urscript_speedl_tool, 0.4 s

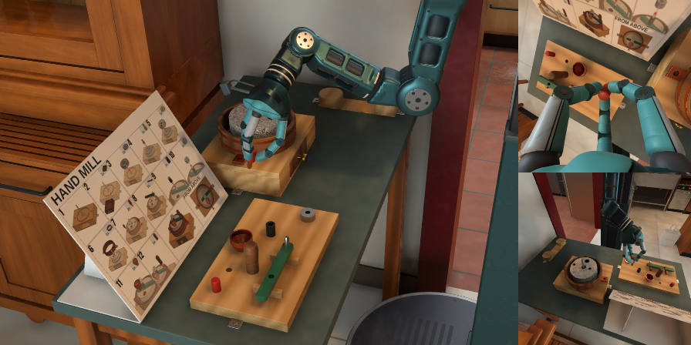R -62 800 1224, -35 91 -23, 42 37 83, 13, tips 0 -13 151, 13 7 152, -14 8 152. Base. Camera 1785, -3 57 82, 100 6 0

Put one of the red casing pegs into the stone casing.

speedl(in_tool([0.080, 0.203, -0.109, -0.11, 0.34, 0.59]), a=5)
rq_move(255)
set_thumb([0.000, 0.000, 0.000])
set_index([0.000, 0.000, 0.000])
set_middle([0.000, 0.000, 0.000])
set_base([0.000, 0.000, 0.000])
